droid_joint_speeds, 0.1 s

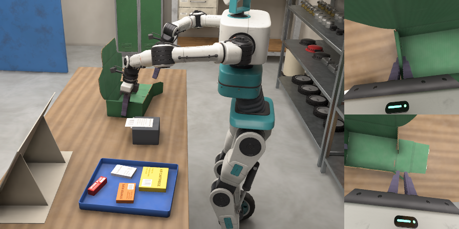R joints 80 39 -84 115 -114 88 -106, 474 -139 113, 30 0 -95, 1 -100 0, 16. L joints 92 27 -113 82 -94 62 -120, 561 150 28, 18 0 -98, 3 -100 0, 9. Torso joints 386. Base. Camera 58 1769 868, 15 -88 -45, -98 -18 2

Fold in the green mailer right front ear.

[-0.11, -0.15, -0.03, 0.13, 0.15, 0.11, 0.29, 0.87, -0.06, -0.01, 0.02, -0.12, 0.09, 0.01, -0.09, 1.00, 0.000, 0.000, 0.000, 0.00]
